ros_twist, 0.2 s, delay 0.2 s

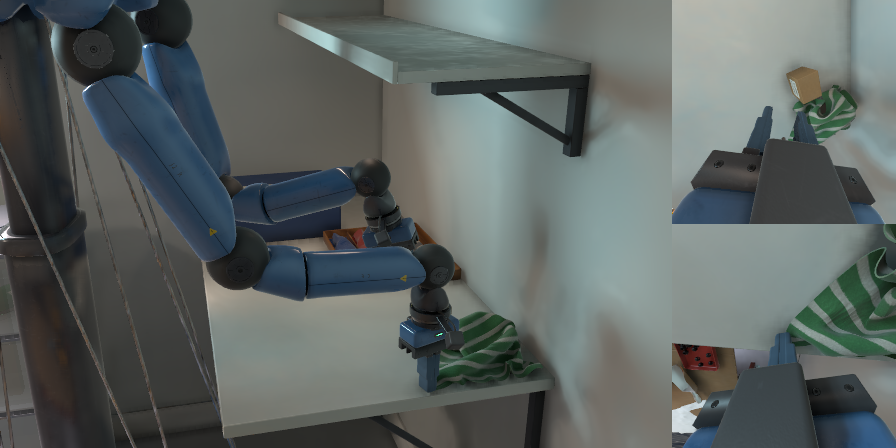R 554 -127 13, 1 0 -100, 88 47 1, 0. L 537 77 115, 31 -2 -95, 90 -33 30, 33. Base. Camera 362 -1179 709, 3 94 -35, 100 -4 -1

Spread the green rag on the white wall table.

right_twist: {linear: {x: -0.062, y: 0.000, z: 0.000}, angular: {x: 0.02, y: 0.03, z: -0.48}}
right_gripper: {position: 0.000}
left_twist: {linear: {x: 0.000, y: 0.000, z: 0.000}, angular: {x: 0.00, y: 0.00, z: 0.00}}
left_gripper: {position: 0.033}
cmd_vel: {linear: {x: 0.000, y: 0.000}, angular: {z: 0.00}}
